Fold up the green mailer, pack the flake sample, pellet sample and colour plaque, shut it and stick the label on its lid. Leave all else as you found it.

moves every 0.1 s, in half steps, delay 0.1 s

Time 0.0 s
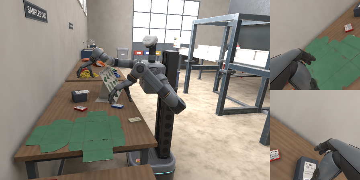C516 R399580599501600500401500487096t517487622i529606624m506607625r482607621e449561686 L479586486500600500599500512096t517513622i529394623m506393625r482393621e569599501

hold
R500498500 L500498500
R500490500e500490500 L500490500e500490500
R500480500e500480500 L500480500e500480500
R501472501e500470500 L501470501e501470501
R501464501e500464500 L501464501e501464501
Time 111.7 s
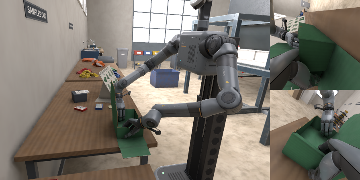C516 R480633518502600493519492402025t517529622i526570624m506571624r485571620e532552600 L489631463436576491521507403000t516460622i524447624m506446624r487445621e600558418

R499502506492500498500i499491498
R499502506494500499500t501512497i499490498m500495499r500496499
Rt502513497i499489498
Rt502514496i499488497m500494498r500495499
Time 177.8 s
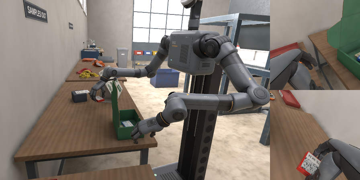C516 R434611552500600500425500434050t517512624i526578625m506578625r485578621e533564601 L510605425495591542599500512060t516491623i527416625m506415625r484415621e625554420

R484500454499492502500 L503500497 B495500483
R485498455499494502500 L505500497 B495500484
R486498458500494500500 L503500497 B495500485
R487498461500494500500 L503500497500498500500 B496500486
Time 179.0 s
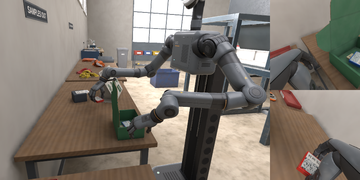C516 R433611548500600500426500433050t517512624i526578625m506578625r485578621e533563597 L507606433498591542600500505060t516491623i527416625m506415625r484415621e622553419

R499500494 L503500497500498500500
R499500496 L503500497
R499498496500498500500
R500498498
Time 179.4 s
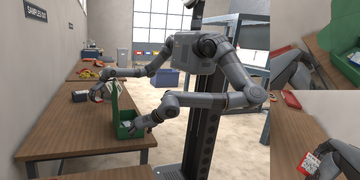C516 R433611547500600500427500432050t517512624i526578625m506578625r485578621e532563596 L508606433498591542600500506060t516491623i527416625m506415625r484415621e623553419

Rt500517498i500490498r500499500
hold
hold
R549498503500502500500 L490496498512498503500t500494500i500503499m500505500r500504500
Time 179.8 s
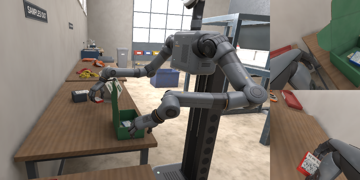C516 R433611547500600500427500431050t517512624i526578625m506578625r485578621e532562596 L508606433498591542600500506060t516491623i527416625m506415625r484415621e623553419

R595498506500506500500 L481494493522496503500
R614496506500508500500 L480492491526494504500i500504500m500505500r500505500
R613496500500508500500 L479492493528494505500t500497500i500502500m500501500r500504500
R611498493500508500500 L475492492530494505500t501492500i500504500m500501500
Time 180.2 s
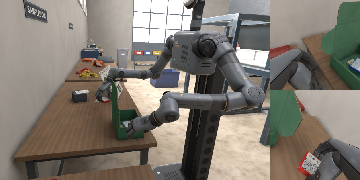C516 R452610547499600500424500435050t516512624i526578625m506578625r485579621e552569604 L504604432494583556600501509050t517486623i527419625m506420625r484419621e619554419

R610500487500508498500 L471492491532492505500t500499500i500501500
R604500479500508498500 L469492491534492506500t500495500i500504500m500503500
R595498471500508498500 L471494491535492506500t500503500i500500501m500501500
R576498465500508498500 L469492491535492506500
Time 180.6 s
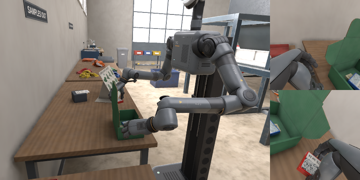C516 R475610544499600500420500440050t516512624i526578625m506578625r485579621e572571605 L497602430488566574599502515043t517482623i526423625m506422625r485421621e612559422

R557500458500510500500 L469492491535492506500i500499500
R533500446500510500500t502517498i500491499r499498500 L469494491534492506500
R518500434500510498500 L471496493532492505500
R512502416500510498500 L479496495524494504500
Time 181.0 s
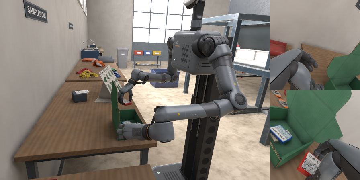C516 R486610535499600500416500445050t516512624i526578625m506578625r485579621e578573599 L491599429481545587598502520046t517484623i526422625m506421625r485421621e606562424

R512502398500510500500e480516438 L488498499514498503500
R512500390498508500500e454510458 L494498499
R514500390498508500500e432504476
R513502392500508500500e420498475 L500500500500498498500
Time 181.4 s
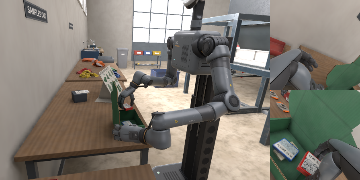C516 R489610514500600500413500451050t517512624i526578625m506578625r485578621e573576588 L488598429478534591597502523047t517485623i526422625m506421625r485421621e601564426

R512504398500508500500e419494469
R509502420498506500500e435492472 L502500500500500500500
R505508446498504500500e451492482
R502530474e466492498
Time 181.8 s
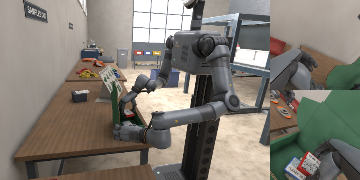C516 R491611491500600500410500457050t517512624i526578625m506578625r485578621e554575580 L488598428477534591597501524047t517485623i526422625m506421625r485421621e602564426

R501552494e486496507
R500562502e503500505 L500500502
R500560502e508502502
R500542500e504502499
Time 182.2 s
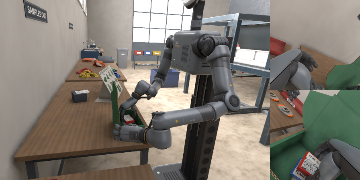C516 R492621489500600500410501457050t517512624i526578625m506578625r485578621e552574581 L488598429477534591597501524047t517485623i526422625m506421625r485421621e602564426

R502520499e502500500
R502508500
hold
hold
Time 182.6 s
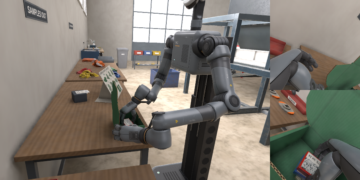C516 R492626489500600500410500457050t517512624i526578625m506578625r485578621e553574581 L488598429477534591597501523047t517485623i526422625m506421625r485421621e602564426

hold
hold
R500500500500500500500
hold
hold
hold
R500500500
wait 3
Rt502516498i500491499r499498500
R500502500t501508500i500496500m500498500r500499500
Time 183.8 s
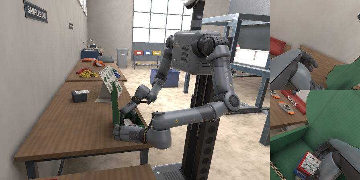C516 R492626488500600500410500457050t517511624i526578625m506578625r485578621e553574581 L488598429477534591597501523047t517485623i526422625m506421625r485421621e602564426

R500504502t499500500i500501500m500501500r500501500
R501506502500502500500t500499500
Rt500499500i500502500m500502500r500502500
R500502502t500498500i500502500m500502500r500503500
Rt500497500i500503500m500503500r500504500
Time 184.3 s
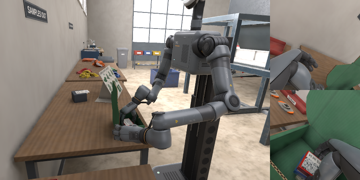C516 R492627489500600500409500458054t517509624i527580625m506580625r484580621e553575581 L488598428477534591597501523047t517485623i526422625m506421625r485421621e602564426

Rt500492500i501509500m500510500r499510500
Rt500490500i501512500m500512500r499512500
Rt500493500m500510500
Rt500497500
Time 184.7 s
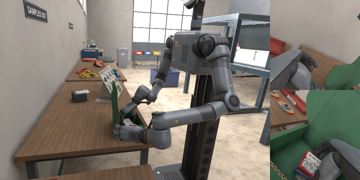C516 R492627489500600500409500458075t517500624i528592625m506592625r483592621e553575581 L488598429477534591597501523047t517485623i526422625m506421625r485421621e602564426

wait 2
R500498500
R500494500
R500478500503504495500
R497458503508508485500e469492493
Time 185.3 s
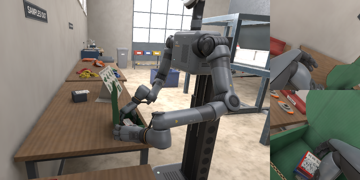C516 R492626489500600500409500458077t517500624i528593625m506593625r483593621e553575581 L488598429477534591597501523047t517485623i526422625m506421625r485421621e602564426

R497460503507510481500t500505500i499494500m500494500r501494500e459488492
R497480503506510483500t500511500i499489500m500488500r501489500e465488490
R498492501506508483500t500511500i499488500m500488500r501488500e464488487
R500498502507508481500t500510500i499489500m500488500r501488500e468490486
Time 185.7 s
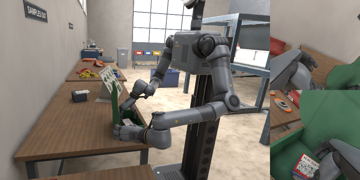C516 R491619490512599504407512465067t517504624i527588625m506588625r484588621e547573579 L488598428477534591597501523047t517485623i526422625m506421625r485421621e602564426

R500500502507508481500t500510500i499488500m500488500r501488500e471490485 L500498502
R500500500507508481500t500509500i499488500m500488500r501488500e468486488 L499498504
R500500502506506483500t500509500i499487500m500488500r501488500 L480500506
R500502502506506483500t500510500i499492500r501490500e476488490 L451504509500500498500
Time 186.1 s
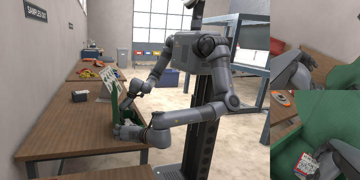C516 R492619490528596508408529472036t517518624i526571625m506571625r485571621e539570576 L487598429477534591597501524047t517485623i526422625m506421625r485421621e600564426

R500502502504506482500t500511500i499494500m500494500r501494500e473486492 L429506512
R497502503504506484500t500502500m500499500r500496500e477486494 L423508513
R500502502503504486500t501507498i499493498m500495499 L438506526
R502502500503504488500t500503500i500499500m500498500r500499500 L461504550
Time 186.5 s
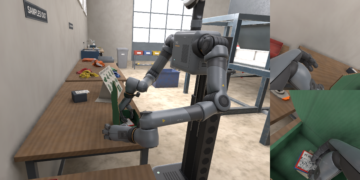C516 R492619491540591510412541477021t517526624i525563625m506564625r486563621e534567574 L472599432478534591597500523047t517485623i526422625m506421625r485421621e586564427

R502502500502502492500t500506499i500497499m500498499 L493500558500500502500
R502500500501502494500t501513497i500494499m500497499e486492499 L519496552499500504500
R502504500t500501500i500501500m500499500e482490506 L539498536495500511500
R500512502m500501501e486492507 L552496525495500521500
